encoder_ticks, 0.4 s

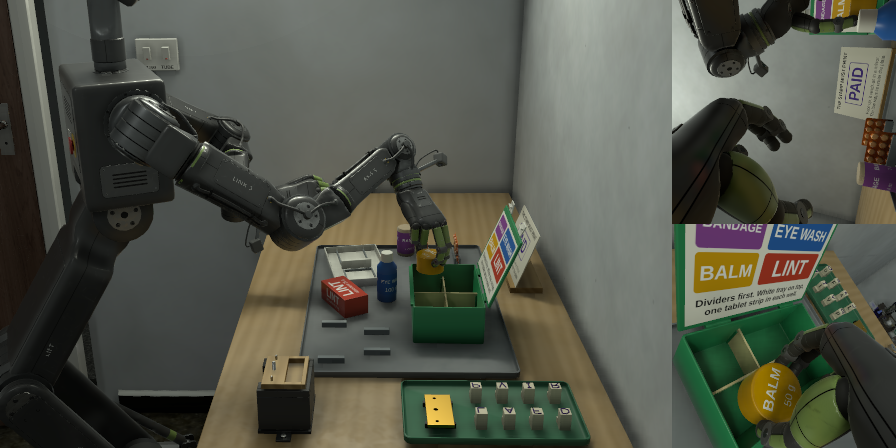R joints 51 16 -33 70 -2 -116 93, 580 -289 123, 0 0 -100, 12 -99 0, 51, tips 16 14 124, 24 81 126, 6 79 125, -10 42 56, -22 42 51. L joints 62 11 -110 109 -35 -95 54, 471 -41 165, 88 29 -39, -47 70 -54, 58, tips 15 -10 124, 24 -83 125, 6 -83 125, -10 -40 66, -21 -39 60. Torso joints 447. Base. Camera -183 -1641 778, 36 86 -35, 92 -39 -2
2623,2230,1672,2850,2021,733,3109,51,16,14,124,24,81,126,6,79,125,-10,42,56,-22,42,51,2749,2177,801,3285,1648,963,2659,58,15,-10,124,24,-83,125,6,-83,125,-10,-40,66,-21,-39,60,447,0,0,2048

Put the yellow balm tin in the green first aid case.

2622,2225,1674,2849,2019,732,3116,37,17,24,123,24,75,125,6,75,125,-10,42,57,-21,41,51,2749,2177,801,3286,1648,964,2659,58,15,-10,124,24,-84,125,6,-84,125,-10,-40,66,-21,-39,59,447,0,0,2048
